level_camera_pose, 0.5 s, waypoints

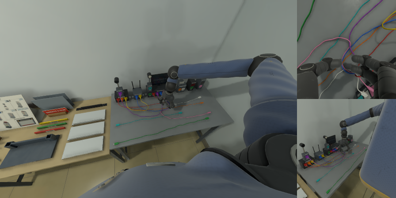R 159 751 547, -2 100 5, -75 -4 66, 22, tips 0 -23 158, 15 22 160, -15 22 160. Base. Head -12 50. Camera 1617, 0 77 64, 100 0 0
R540688387498600505425496566022t500500500i500500500m500500500 B500500500 E500500

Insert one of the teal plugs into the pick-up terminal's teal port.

R572696378504600501474500597022t500499500
